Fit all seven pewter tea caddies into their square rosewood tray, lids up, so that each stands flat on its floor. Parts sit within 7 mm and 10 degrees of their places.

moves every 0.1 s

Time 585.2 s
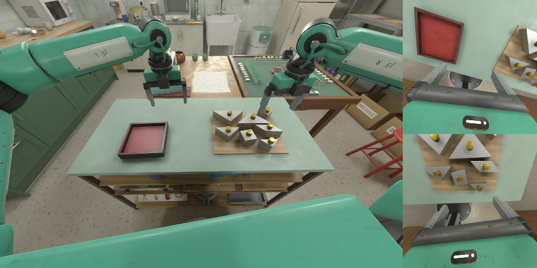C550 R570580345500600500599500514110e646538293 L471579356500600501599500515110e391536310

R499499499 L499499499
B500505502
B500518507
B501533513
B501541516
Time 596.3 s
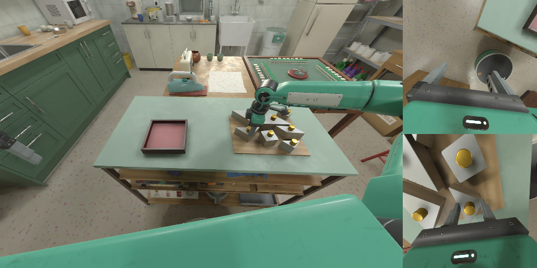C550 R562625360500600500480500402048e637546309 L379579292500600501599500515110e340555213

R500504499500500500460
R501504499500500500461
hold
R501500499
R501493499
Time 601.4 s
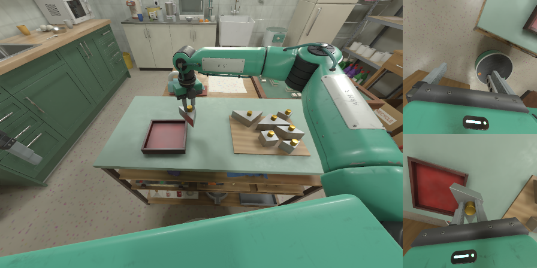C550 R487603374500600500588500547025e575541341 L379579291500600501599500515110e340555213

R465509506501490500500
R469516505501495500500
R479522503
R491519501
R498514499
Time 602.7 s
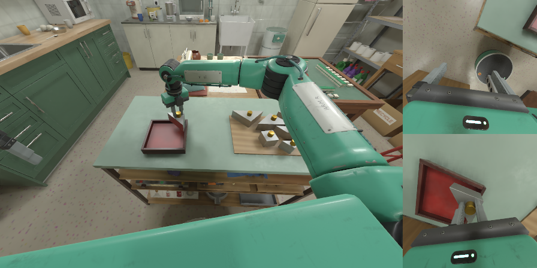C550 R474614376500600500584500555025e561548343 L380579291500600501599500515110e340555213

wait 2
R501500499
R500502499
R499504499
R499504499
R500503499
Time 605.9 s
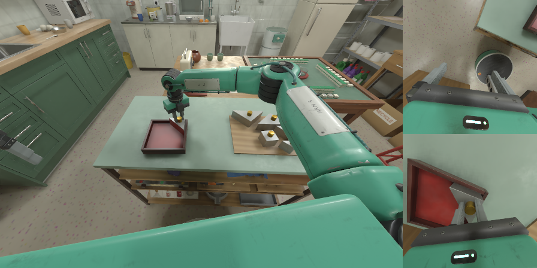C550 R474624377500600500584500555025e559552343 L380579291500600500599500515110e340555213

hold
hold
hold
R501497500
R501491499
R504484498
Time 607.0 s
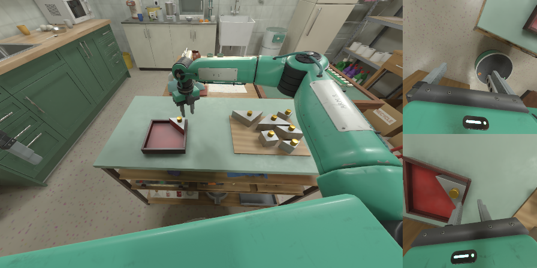C550 R489612376500600500589500547046e575545342 L380579291500600501599500515110e340555213

R557499493500516500500
R557499493500517500500e550496487
R556499494499517500500e549496484
R556499494499517500500e547498482
R557500493499517500500e545499480
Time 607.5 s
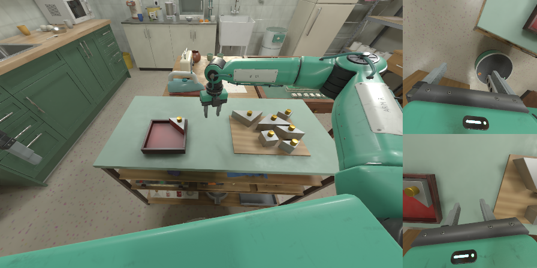C550 R518612373500600500598500518048e603543334 L379579291500600501599500515110e340555213

R557500493500517499500
R557500494500517499500
R557499494500516500500
R557499494500516500500
R557499494500517500500
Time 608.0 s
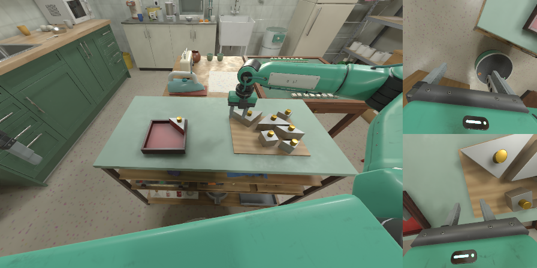C550 R548612369500600501599500487048e626545319 L379579291500600501599500515110e340555213

R556500494499517500500e535504468
R556500494499517500500e532502467
R556499493500517500500
R556499493500517499500
R556499494500516499500
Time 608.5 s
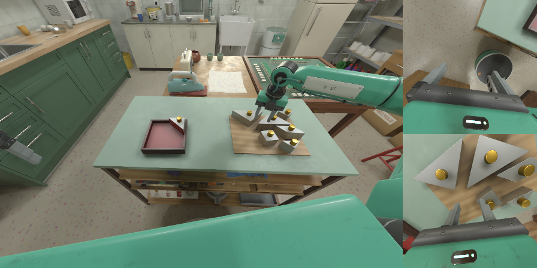C550 R578612366500600500590500457048e644547301 L379579291500600501599500515110e339555213

R556499495500516500500
R555500494500516500500
R553502494500514500500
R548504495500510499500
R539507496500506499500
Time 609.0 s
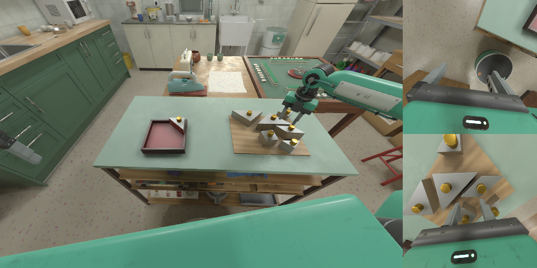C550 R606613363500600500576500435048e654552284 L379579292500600501599500515110e339555213

R528509497500503500500
R517510497e503501492
R508508498e501498497
R503504499
hold
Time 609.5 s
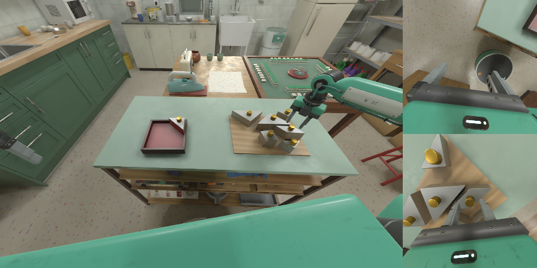C550 R614617363500600500575500433048e656553279 L379579292500600501599500515110e339555213

hold
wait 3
R498499499
hold
hold
hold
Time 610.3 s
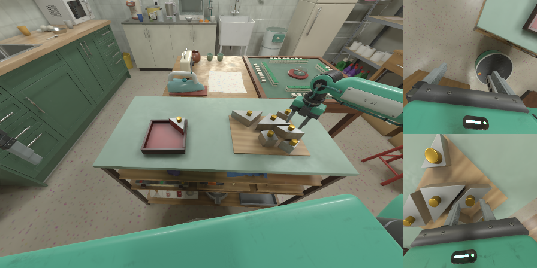C550 R614617362500600500575500433048e656553279 L379579292500600501599500515110e339555213

R500504499
R501509499
R501512499
R501512499
R500511499
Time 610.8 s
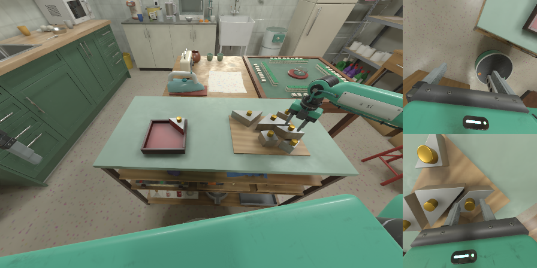C550 R614622362500600500575500433048e656554280 L379579292500600501599500515110e339555213

R500508499
R500504499
hold
hold
R500499499500500499460
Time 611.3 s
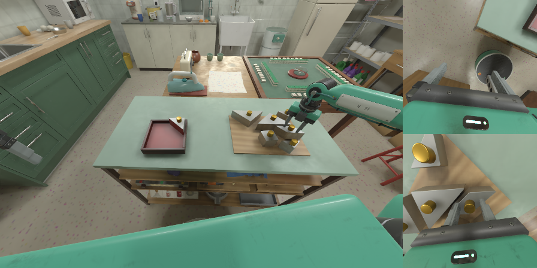C550 R614625362500600500575500433048e655554280 L379579292500600501599500515110e339555213

R500499499500500499460
R500499499500500500460
R500499499500500500475
R500498499
R500492499
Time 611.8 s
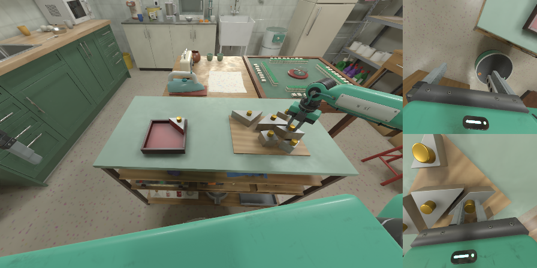C550 R614624362501600500575499433025e655554280 L379579292500600500599500515110e339555213

R500483500
R500471499
R500462499
R500461499
R500464499
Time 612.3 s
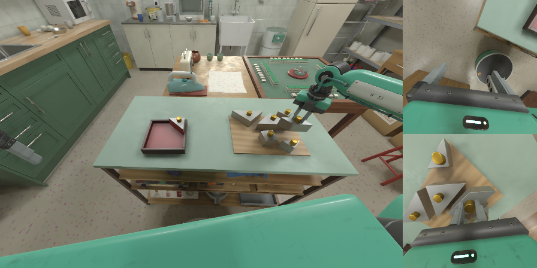C550 R614610362501600500575500433025e656553279 L379579292500600501599500515110e339555213

R500473499
R500482499
R500491499
hold
hold
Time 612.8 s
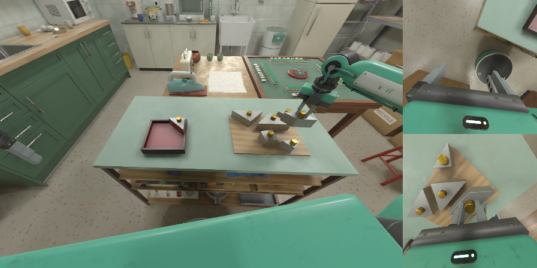C550 R614602362501600500575499433025e656552279 L379579292500600500599500515110e339555213

R493498500
R484497500
R472497501e493492515
R462497502e490489521
R452496503
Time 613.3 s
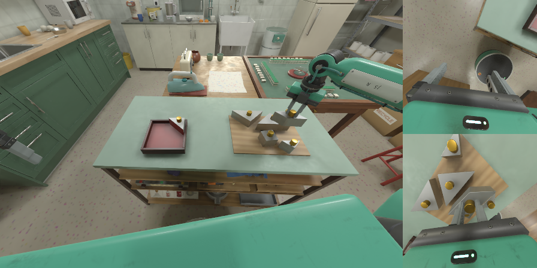C550 R603602363501600500574499433025e653549285 L379579292500600501599500515110e339555213

R446496503500499501500
R443497503
R444497504
R444498504501499500500e473487536
R444498504
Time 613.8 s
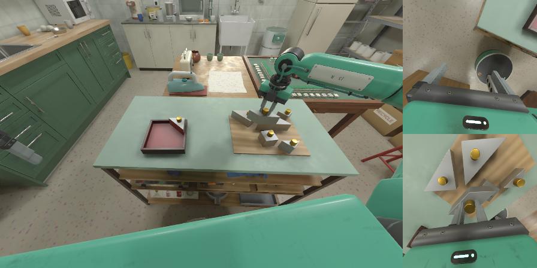C550 R574601366501600500575500434025e642544302 L379579291500600500599500515110e339555213

R443498503500499500500
R444498503500499501500
R444498504500498501500
R444498504e459491533
R444499504
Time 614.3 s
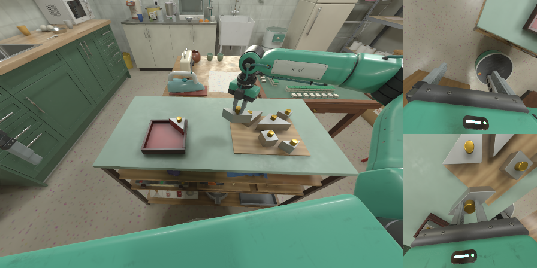C550 R544601369500600500577500436025e623539321 L379579291500600500599500515110e339555213

R444498504501499500500
R444498504
R445498504
R444499504500499501500e450498522
R445499504e449497519
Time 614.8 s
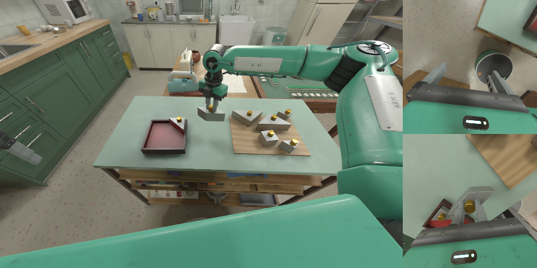C550 R511601372500600500578500437025e599537334 L379579291500600500599500515110e340555213

R445498504e448498516
R445498504501499501500e448499513
R444498504501498501500
R444498504
R445499504500499500500
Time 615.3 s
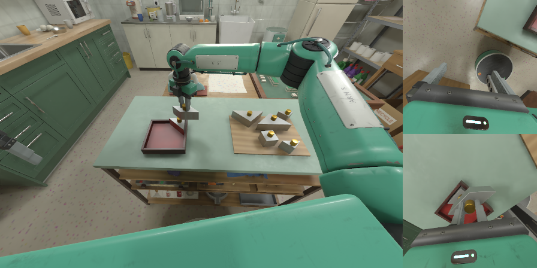C550 R484601374500600501579501439025e571537341 L379579291500600501599500515110e340555213

R446499504
R449498504
R454499503501499501500
R464502502
R473505502
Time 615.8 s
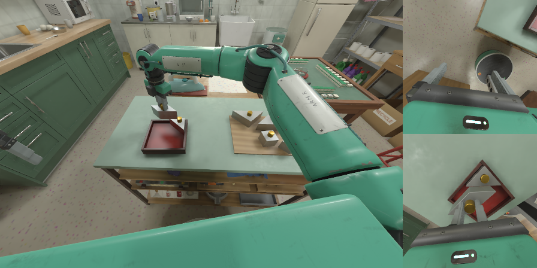C550 R456602377500600501580501440025e545541340 L380579291500600501599500515110e340555213

R483509502
R490512501
R496513500
R500511500
R502506499
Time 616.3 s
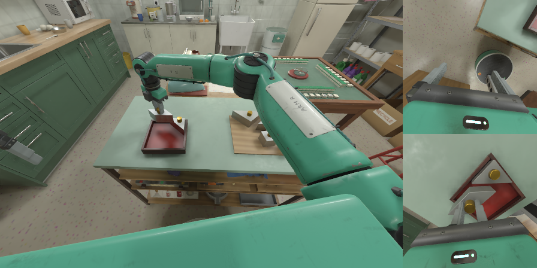C550 R452609377500600501580501440025e538545339 L380579291500600501599500515110e340555213

hold
hold
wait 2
R502498499
R503498499
hold
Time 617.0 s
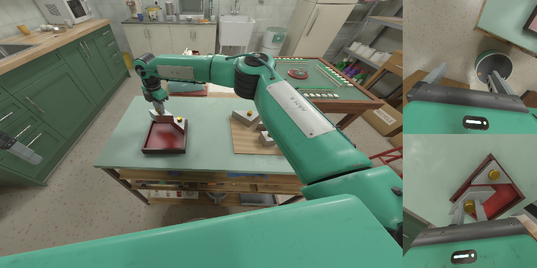C550 R452609377500600501580501440025e538545339 L380579291500600501599500515110e340555213

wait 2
R501499499
R501501498499500499500
R501502498
R501503499500500500500
R501503499
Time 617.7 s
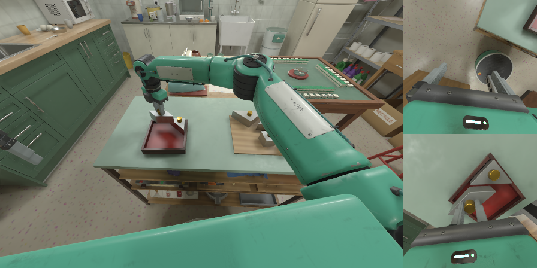C550 R452610377500600500580500440025e538546339 L380579291500600501599500515110e340555213

R502503499
R501503499
R501503499
R501503499
R502503500
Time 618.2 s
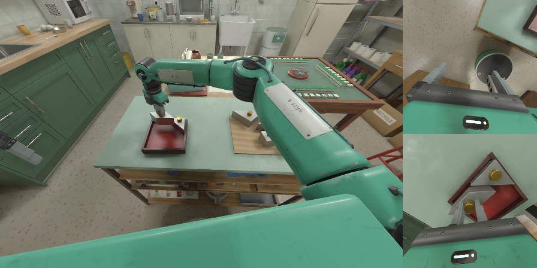C550 R453613377500600500580500440025e538547340 L380579291500600501599500515110e340555213

R502503500
R502503499
R501504499
R501504499
R501503499
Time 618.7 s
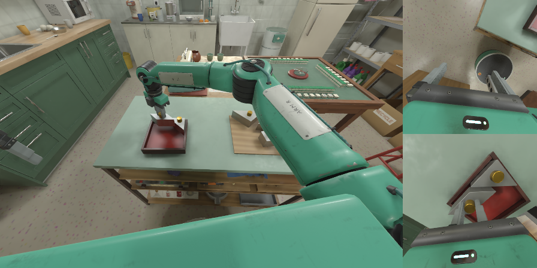C550 R453616377500600500580500440025e538549340 L380579291500600501599500515110e340555213

R502503499
R502503500
R501502500
R501502499
R501502499
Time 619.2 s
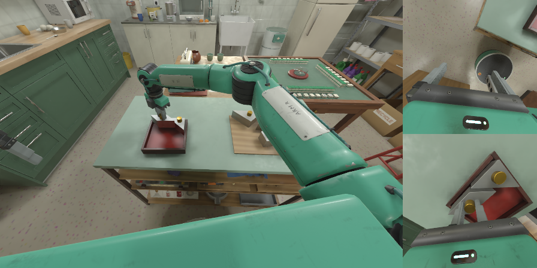C550 R453618377500600500580500440025e538550340 L380579291500600501599500515110e340555213

R501503500
R501503500
R501503500
R501502500
R501502500
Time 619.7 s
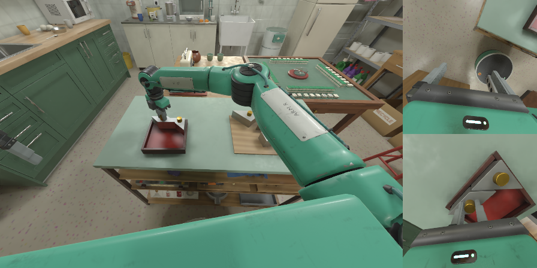C550 R453621378500600500580500440025e537552340 L380579291500600501599500515110e340555213

R501503499
R501503499
R501502499
R501502499
R501502499
